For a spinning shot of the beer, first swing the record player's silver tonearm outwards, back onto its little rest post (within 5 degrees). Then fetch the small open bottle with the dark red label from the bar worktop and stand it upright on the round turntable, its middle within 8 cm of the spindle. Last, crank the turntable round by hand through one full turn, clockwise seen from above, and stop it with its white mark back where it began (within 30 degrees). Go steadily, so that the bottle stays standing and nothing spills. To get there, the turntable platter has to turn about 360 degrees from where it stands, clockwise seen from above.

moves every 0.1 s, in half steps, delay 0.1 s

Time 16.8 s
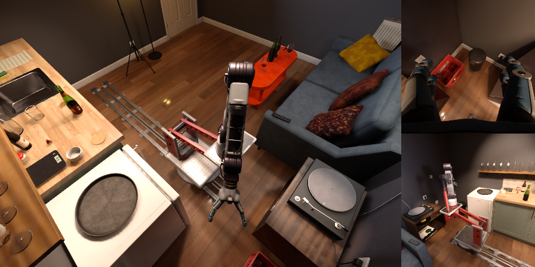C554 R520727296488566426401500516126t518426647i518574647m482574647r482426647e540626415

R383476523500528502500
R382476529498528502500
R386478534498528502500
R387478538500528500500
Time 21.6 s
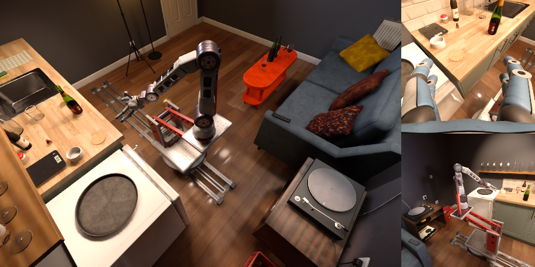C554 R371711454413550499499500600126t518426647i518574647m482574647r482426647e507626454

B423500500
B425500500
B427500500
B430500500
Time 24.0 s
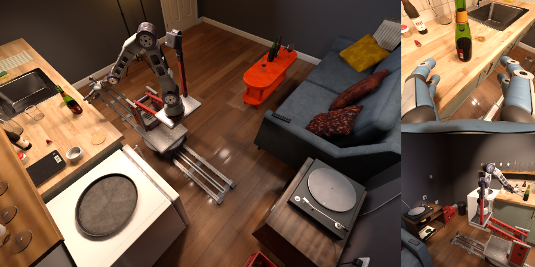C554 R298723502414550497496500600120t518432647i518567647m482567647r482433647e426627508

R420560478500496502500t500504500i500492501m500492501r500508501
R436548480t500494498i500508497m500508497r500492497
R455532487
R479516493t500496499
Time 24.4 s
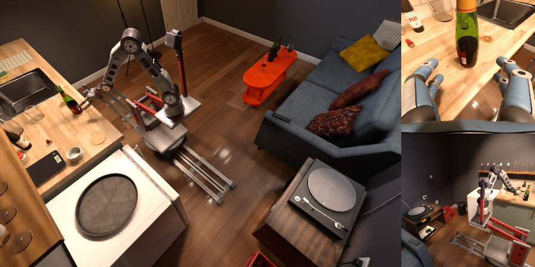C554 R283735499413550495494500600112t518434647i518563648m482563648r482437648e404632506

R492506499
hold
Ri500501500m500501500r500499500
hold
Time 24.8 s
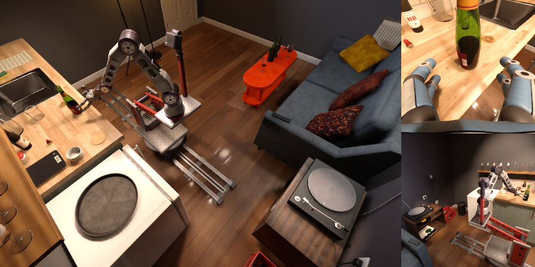C554 R282736498413550495494500600120t518432647i518567646m482567646r482433646e400634505

R492502501t500505500i500496500m500496500r500504500
R478506499t500509500i500492500m500492500r500508500
R460512496t500512500i500489500m500489500r500511500
R444516496t500509500i500489500m500489500r500511500
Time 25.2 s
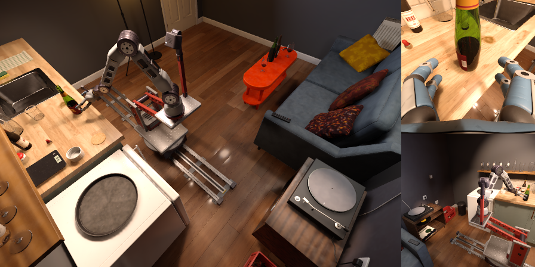C554 R279737498413550495494500600108t518438647i518562647m482562647r482438647e398634505

R436520495t500506500i500495500m500495500r500505500
R434520496t500504500i500494500m500494500r500506500
R440518495t500501500i500498500m500498500r500502500
R452514497t500501501i500486501m500486501r500514501
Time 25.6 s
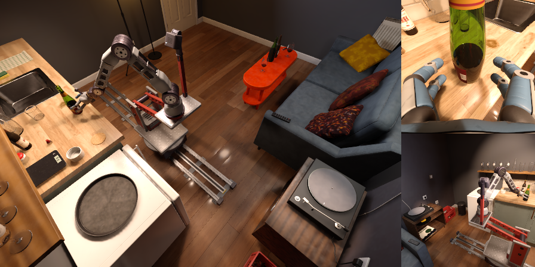C554 R266741498413550495494500600091t518447647i518554646m482554646r482446646e388639505

R470508498t500497500i500498500m500498500r500502500
R486504500t500501500
Rt500503499
R500500500
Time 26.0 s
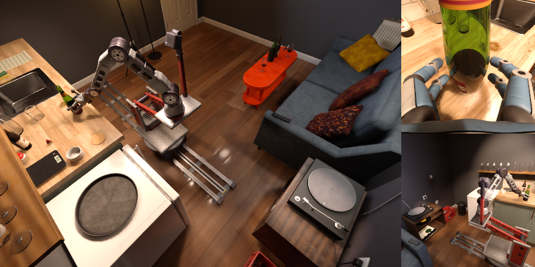C554 R261743497413550495494500600088t518446647i518549647m482549647r482451647e382643504

Ri500496500m500496500r500504500
Rt500504500i500495500m500495500r500505500
Rt500506500i500495500m500495500r500505500
Rt500505500i500495500m500495500r500505500
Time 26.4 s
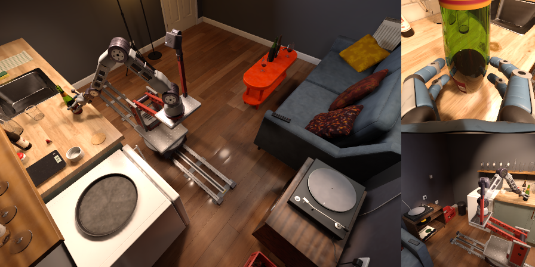C554 R261742497413550495494500600080t518451647i518547646m482547646r482453646e382643504

Ri500495500m500495500r500505500
Rt500501500i500495500m500495500r500505500
Rt500502500i500495500m500495500r500505500
Rt500504500i500495500m500495500r500505500
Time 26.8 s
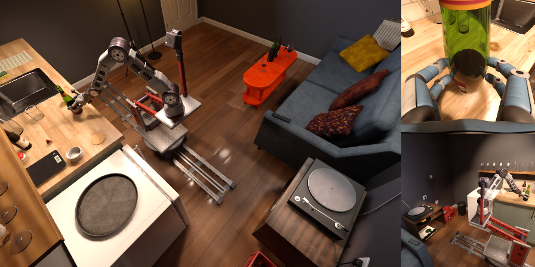C554 R261742497413550495494500600071t518455646i518542646m482542646r482458646e382643504

Rt500505500i500495500m500495500r500505500
Rt500505500i500500501m500495500r500505500
Rt500505500i500501500m500500501r500500501
Rt500505500
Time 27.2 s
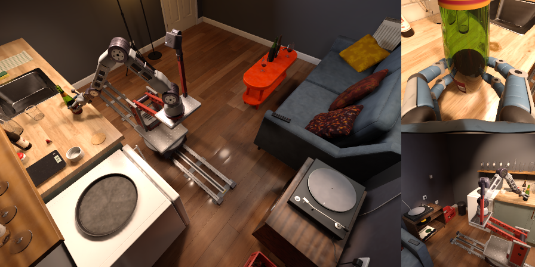C554 R261742497413550495494500600065t518460647i518540647m482538647r482461647e382643504

Rt500505500i500490499m500490499r500509499
Rt500516497i500474495m500473494r500525494
Rt500526493i500460488m500459486r500539487
Rt500529492i500459486m500458485r500541486
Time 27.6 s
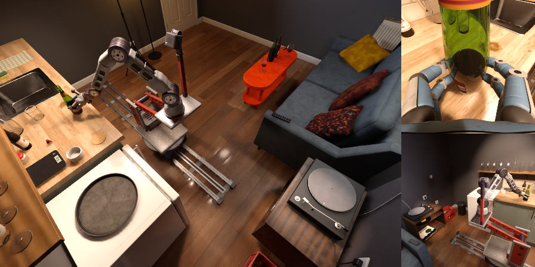C554 R261742497413550495494500600061t518462647i518538647m482537647r482463647e382643504

hold
Ri500461487m500460486
hold
hold
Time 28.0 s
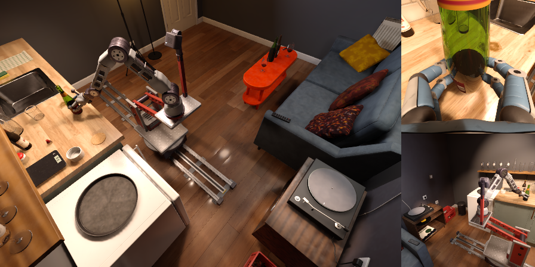C554 R261742497414550495494500600059t519462646i518537646m482536646r482463646e382643504

R504478501
R510458501
R528434502
R552428504
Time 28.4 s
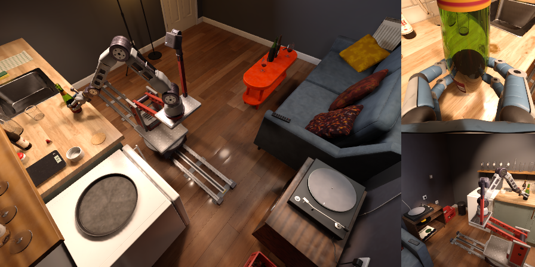C554 R261739497414550495494500600059t519462646i518537646m482536646r482463646e385641504

R582432506
R600444507
R609454498500498500500
R608456483500494500500
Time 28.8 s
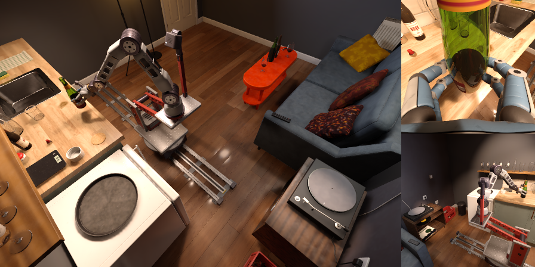C554 R279726498413550495494500600059t519462646i518537646m482536646r482463646e402633506

R601462460500490500500
R594468441500486500500
R580478421500482500500
R568484407500478500500
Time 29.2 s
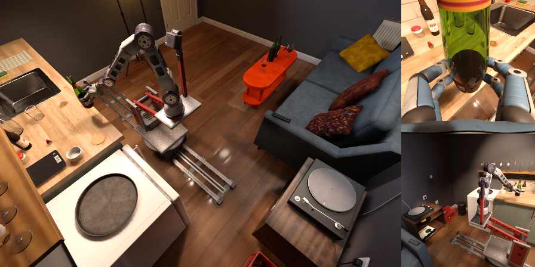C554 R298719489414550488486500599059t519462646i518537646m482536646r482463646e423627506

R558492397500476500500
R554494393498474500500
R554496393498474500500
R558498395500474500500
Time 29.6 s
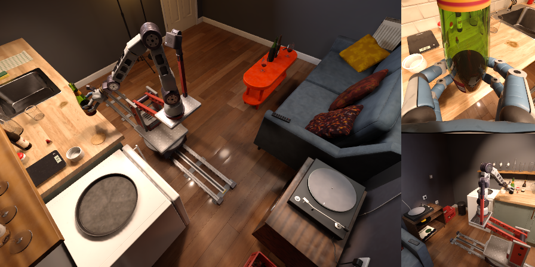C554 R309717468417550474471500596059t519462646i518537646m482536646r482463646e432626506

R562500398500474500500
R565498400500474500500
R571496405498474500500
R576496408498474500500
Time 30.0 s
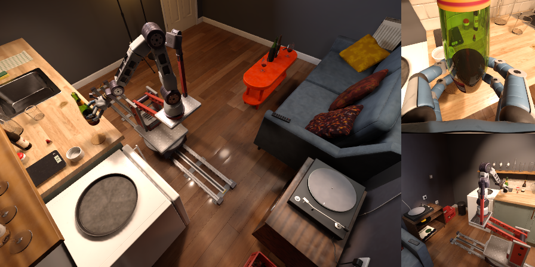C554 R320718450422550463457499590059t519462646i518537646m482536646r482463646e435626506

R580498411500472500500
R584498413500472500500
R587498420500472500500
R590498422498472500500
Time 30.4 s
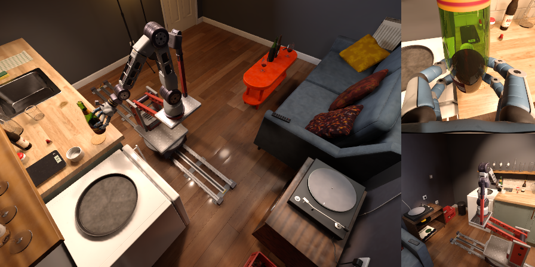C554 R337717430431550448439499580059t519462646i518537646m482536646r482463646e439626507

R592498425498472500500
R594498427498472500500
R597496431500472500500
R599496434500472500500
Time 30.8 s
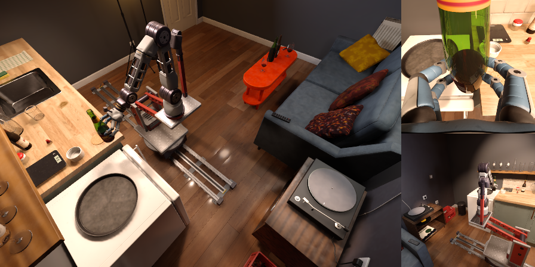C554 R355718415442550436426500567059t519462646i518537646m482536646r482463646e441626509

R602496438500472500500
R604498440498472500500
R607498445498472500500
R609498449500470500500
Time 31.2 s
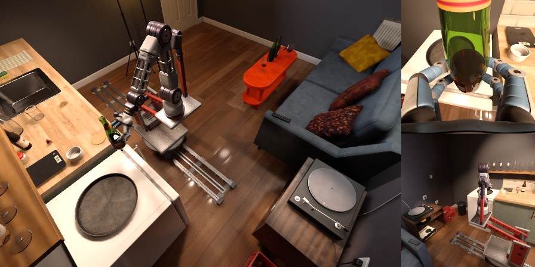C554 R376717402455550426415500552059t519462646i518537646m482536646r482463646e442626511

R610496454500470500500
R611496458498470500500
R613498462498472498500
R614498466500472498500
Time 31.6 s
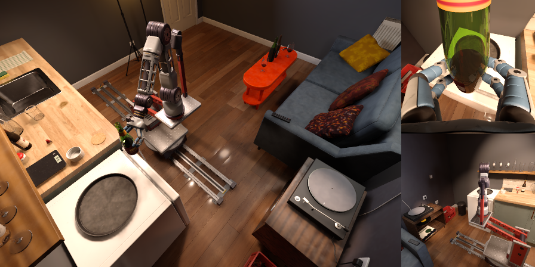C554 R398717392470550419406499535059t519462646i518537646m482536646r482463646e442626513

R616498471500472500500
R617498477500470500500
R618498483500470500500
R617496487498470500500
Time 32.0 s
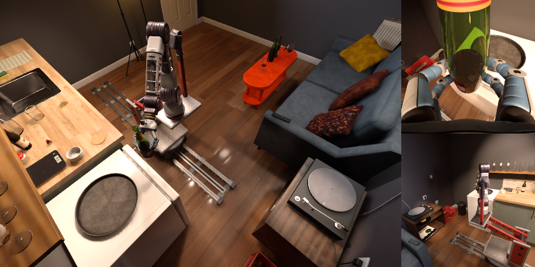C554 R420718386486550415401500516059t519462646i518537646m482536646r482463646e441626513

R620496493498472500500
R619498499500472498500
R620498506500470498500
R618498509500470500500
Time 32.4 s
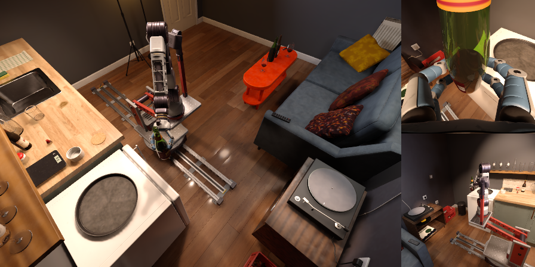C554 R444717385502550414400500497059t519462646i518537646m482536646r482463646e440626513

R619498517500470500500
R616498521500472498500
R615498527500472498500
R615500531498472500500
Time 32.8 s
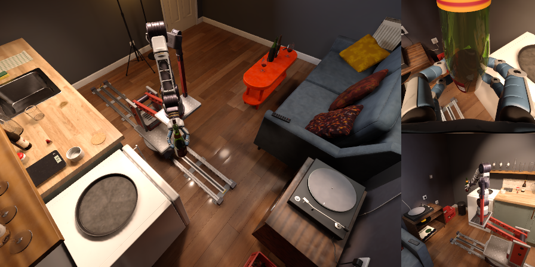C554 R468718388519550416402500478059t519462646i518537646m482536646r482463646e439626513

R614502537498470500500
R611506541500470500500
R608508546500472498500
R608512550500472498500
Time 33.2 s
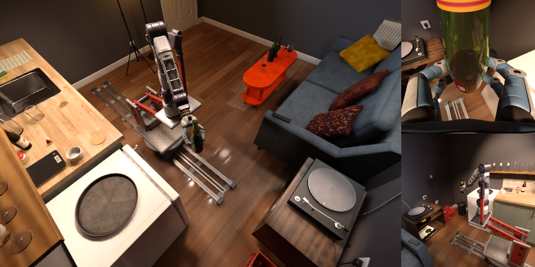C554 R491719395534550421408499460059t519462646i518537646m482536646r482463646e439626511

R605516554500472498500
R605516556500472500500
R600518559500472500500
R598520563500472500500
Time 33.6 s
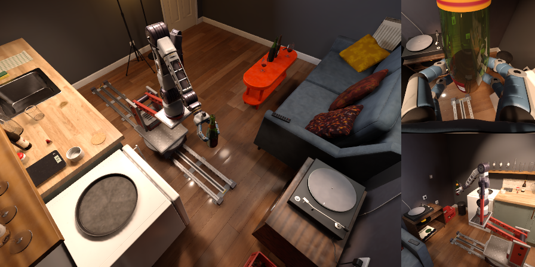C554 R512722405548550428417499444059t519462646i518537646m482536646r482463646e441626508

R593524566500472498500
R593526570500472498500
R588530574500472498500
R586532575500472500500
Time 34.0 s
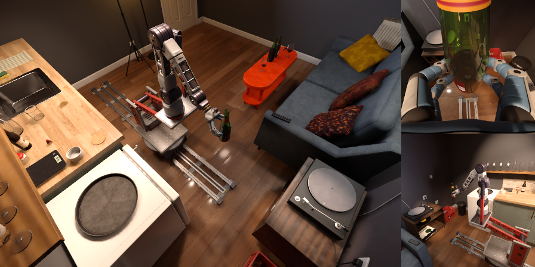C554 R531728418561550439429500429059t519462646i518537646m482536646r482463646e446626503

R581532579500474500500
R579532582500474498500
R572532585500474498500
R568532587500474500500
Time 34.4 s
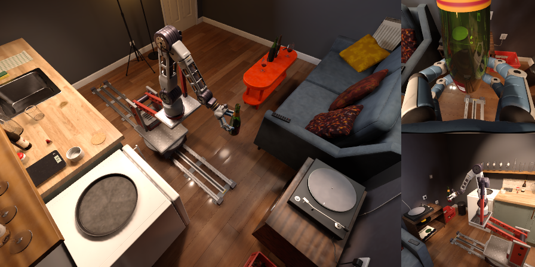C554 R548734434571550450443500418059t519462646i518537646m482536646r482463646e454627499

R566532591500474500500
R563532594502474500500
R558532598502474498500
R552530599500474498500
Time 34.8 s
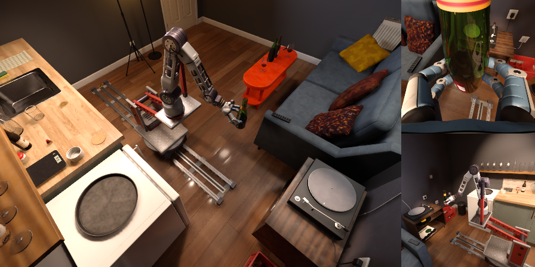C554 R561741452578551463458500409059t519462646i518537646m482536646r482463646e465629497

R546530598500476500500
R541528593500478500500
R531522575500482500500
R520514554500486498500
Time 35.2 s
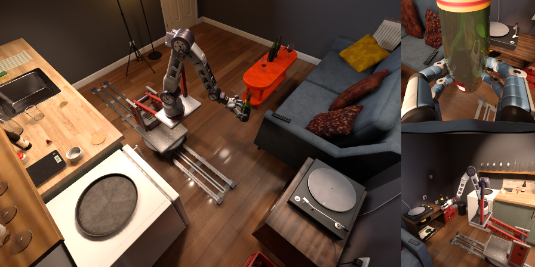C554 R571748472583550476472499404059t519462646i518537646m482536646r482463646e475632499

R508504527
R503502510
hold
hold
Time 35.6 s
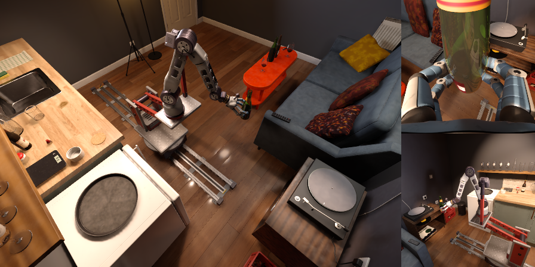C554 R573749477584550479476500403059t519462646i518537646m482536646r482463646e478633500

hold
hold
B501500500
B504500500
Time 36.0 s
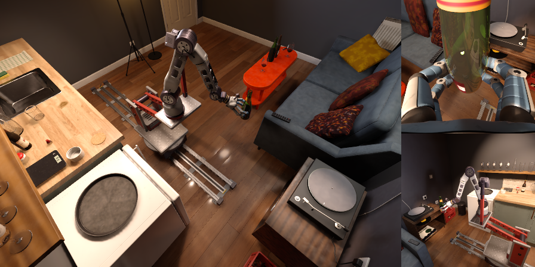C554 R573749477584550479476500403059t519462646i518537646m482536646r482463646e479633500

B509500500
B516500500
B524500500
B531500500
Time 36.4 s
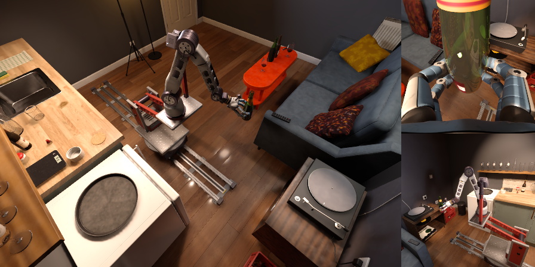C554 R577749474584550479476500403059t519462646i518537646m482536646r482463646e481633498

B537500500
B543500500
B549500500
B555500500
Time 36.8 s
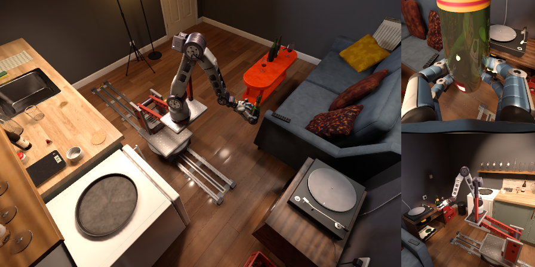C554 R588749463584550479476500403059t519462646i518537646m482536646r482463646e491633488

B559500500
B564500500
B568500501
B571500501
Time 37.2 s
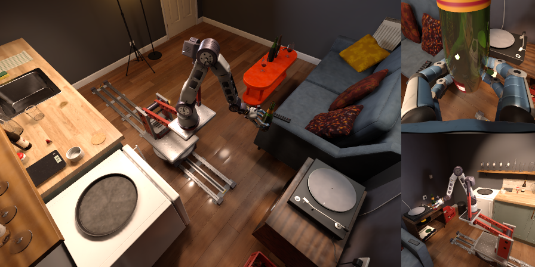C554 R606749447584550479476500403059t519462646i518537646m482536646r482463646e508633472

Rt500528491m501459485r501540487 B574500500
B576500500
B578500500
B579500500
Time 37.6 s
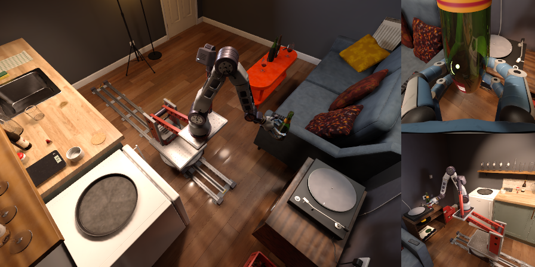C554 R628749426584550480477500403059t519463646i518537646m482536646r482463646e530633452

B579500500
B578500500
B577500501
B576501500
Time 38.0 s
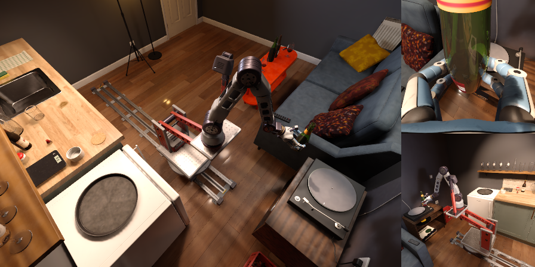C554 R648749407584550480477500403059t519463646i518537646m482536646r482463646e553633430

B574501500
B571500500
R498496500 B567499500
B563500501
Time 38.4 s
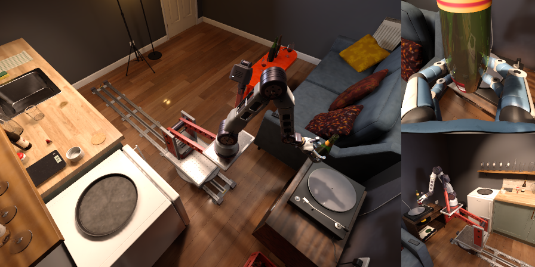C554 R673749385584550480477500403059t519463646i518537646m482536646r482463646e575633410

B558500500
B553500500
B547500500
B541500501
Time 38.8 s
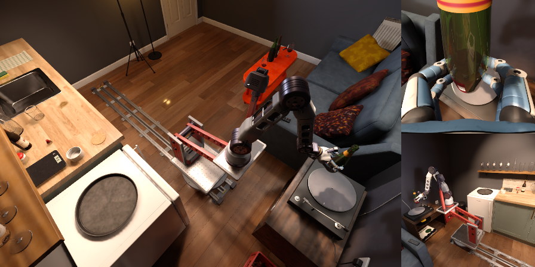C554 R689749369584550480477500403059t519463646i518537646m482536646r482463646e593633394

B535500500
B529500500
B522500500
B515500500
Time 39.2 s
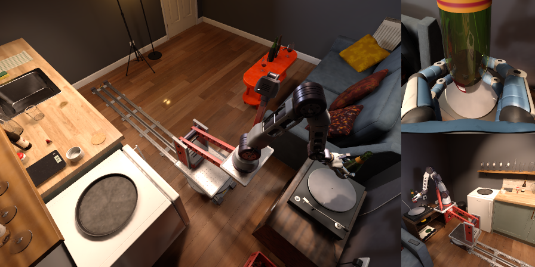C554 R699749360584550480477500403059t519463646i518537646m482536646r482463646e604633384

B508500500
hold
hold
hold
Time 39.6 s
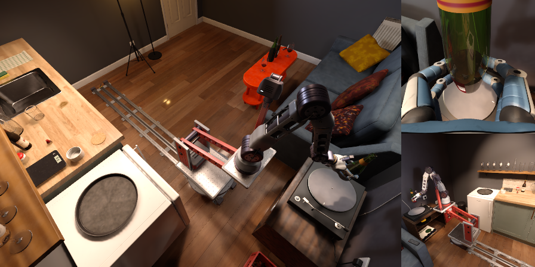C554 R702749358584550480477500403059t519463646i518537646m482536646r482463646e607633381

hold
R500500500
R508514497
R519532495
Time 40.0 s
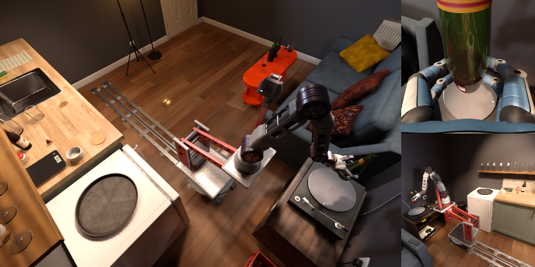C554 R702750358584550480477500403059t519463646i518537646m482536646r482463646e607633381

R532558491
R540574488500500502500
R548590487502500502500
R551592485
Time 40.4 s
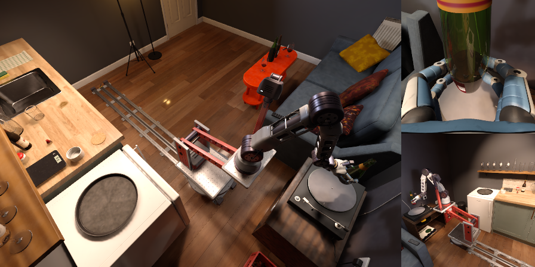C554 R708762356584551480477499403059t519463646i518537646m482536646r482463646e620640377

R551594485
R549592485500502502500
R542588488
R534580491
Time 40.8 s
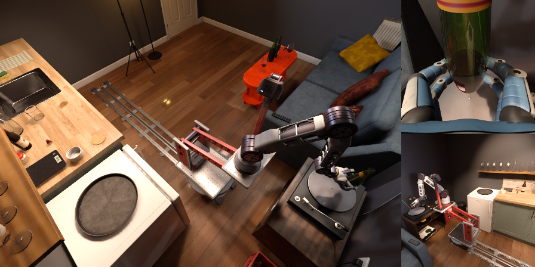C554 R719782353583552479476500403059t519463646i518537646m482536646r482463646e640655372

R519564495
R508550497
R502534498
R500524500i501461488m501459485r501540488
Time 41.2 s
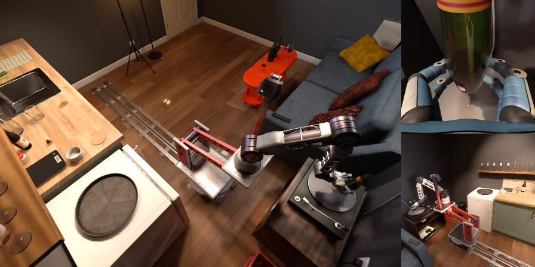C554 R722795351583552479476500403059t519463646i518537646m482536646r482463646e651668370

R498510500i501461488m501459485r501540488
Ri501461488m501459485r501539488
Ri501461488m501459485r501540488
Ri501461487m501459484r501540487
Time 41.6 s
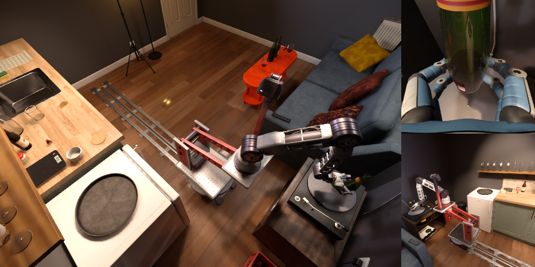C554 R722797351583551479476499403059t519463646i518537646m482536646r482463647e653670369

R498504502i501461487m501459484r501540487
R498506502t500515497i501479496m501478495r501521496
Rt500501500i500500501m500500501r500501500
R498506500t500499500r500499500
